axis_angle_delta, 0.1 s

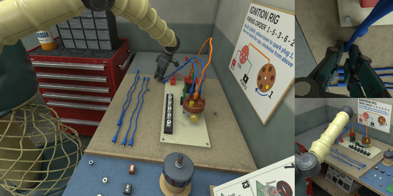R 864 -92 35, -20 23 -95, -76 -65 0, 13. Base. Camera 507 -868 520, 27 74 -61, 94 -35 -1

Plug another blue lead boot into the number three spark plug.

position: -0.2 0.2 1.1; rotation: -0.44 -0.86 -0.27 0.1; gripper: 0.0
